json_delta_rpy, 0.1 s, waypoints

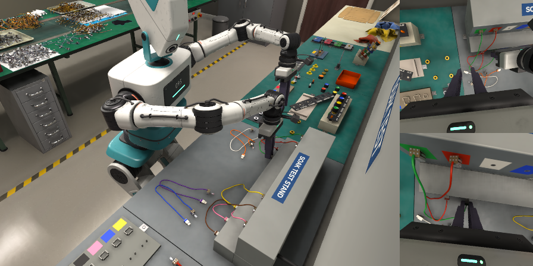R 534 56 46, 13 -3 -99, -20 -98 0, 11. L 528 231 186, 14 -16 -98, -19 -97 14, 28. Base. Camera 581 -780 820, -30 70 -65, 91 41 2

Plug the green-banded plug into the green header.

{"right": {"position": {"x": 8.9, "y": -2.9, "z": 1.6}, "rotation": {"roll": 0.1, "pitch": -0.2, "yaw": 0.4}, "grip": 0.00}, "left": {"position": {"x": -0.1, "y": -0.5, "z": 0.0}, "rotation": {"roll": 0.2, "pitch": 0.1, "yaw": -0.1}}, "base": {"forward": 0.2, "left": -0.1, "turn_left": 0.0}}
